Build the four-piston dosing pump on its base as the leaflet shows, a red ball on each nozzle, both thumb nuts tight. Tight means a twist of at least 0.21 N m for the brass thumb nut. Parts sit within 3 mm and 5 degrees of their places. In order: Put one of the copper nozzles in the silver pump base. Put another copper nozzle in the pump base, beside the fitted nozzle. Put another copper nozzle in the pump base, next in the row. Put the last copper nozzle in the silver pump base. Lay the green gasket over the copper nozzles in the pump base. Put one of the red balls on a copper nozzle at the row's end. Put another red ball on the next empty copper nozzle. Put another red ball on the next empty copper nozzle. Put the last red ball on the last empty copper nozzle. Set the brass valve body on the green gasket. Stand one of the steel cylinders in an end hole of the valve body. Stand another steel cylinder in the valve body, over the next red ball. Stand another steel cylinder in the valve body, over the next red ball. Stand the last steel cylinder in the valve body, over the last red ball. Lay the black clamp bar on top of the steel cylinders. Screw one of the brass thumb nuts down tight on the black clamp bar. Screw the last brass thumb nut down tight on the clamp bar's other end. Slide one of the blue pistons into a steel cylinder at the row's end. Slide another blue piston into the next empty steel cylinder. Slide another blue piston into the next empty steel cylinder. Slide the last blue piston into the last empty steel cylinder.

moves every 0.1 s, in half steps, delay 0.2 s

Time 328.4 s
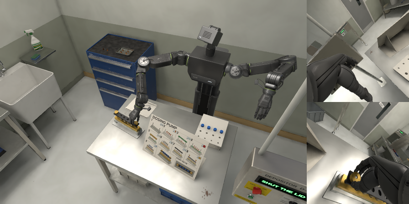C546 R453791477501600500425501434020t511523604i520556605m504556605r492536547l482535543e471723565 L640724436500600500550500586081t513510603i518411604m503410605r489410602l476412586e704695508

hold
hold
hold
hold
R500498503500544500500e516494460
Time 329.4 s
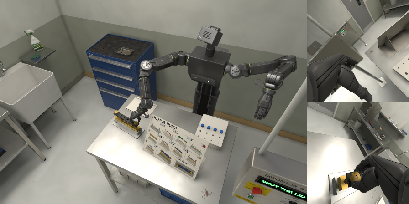C546 R453791477501600500400501494020t511523604i520556605m504556605r492536547l482535543e476722551 L640724436500600500550500586081t513510603i518411604m503410605r489410602l476412586e704695508

hold
hold
R500498503500546500500e530484451
R502498504500582500500e560466411
R500494503499580501500
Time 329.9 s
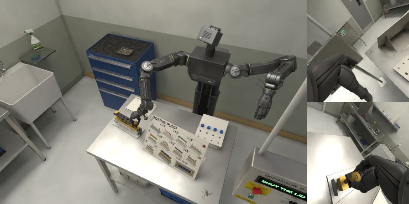C546 R453791477500600501400500503020t510523604i520556605m504556605r492536547l482535543e478722548 L640724436500600500550500586081t513510603i518411604m503410605r489410602l476412586e704695508

Re540482447
Rt507527489i498484495m500487494
hold
hold
Rt510528489
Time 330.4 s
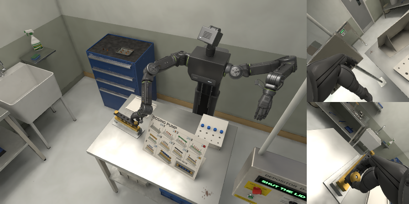C546 R453791477500600500409500541020t509524604i520556605m504556605r492536547l482535543e486717537 L640724435500600500550500586081t513510603i518411604m503410605r489410602l476412586e704695508

Rt505515496i498493498m500493497
Rt499500500i499500500m500500501
Rt500499500i500501500m500501500
Rt500499500i500502500m500502500
Rt501499499i500502499m500502499
Rt500498500i500503500m500503500
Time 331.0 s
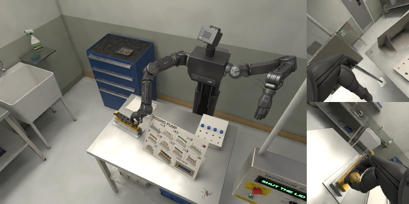C546 R453791477500600500409500541022t509521604i521556605m504557606r492536547l482535543e486717536 L640724436500600500550500586081t513510603i518411604m503410605r489410602l476412586e704695508

Rt502491500i500508500m500508500r500500501l500498502
Rt503492500i499507500r500498505l500499502
Rt503494500i499505500m501505500l501498504
Rr500499503
Rt501500500r500500502l500500502
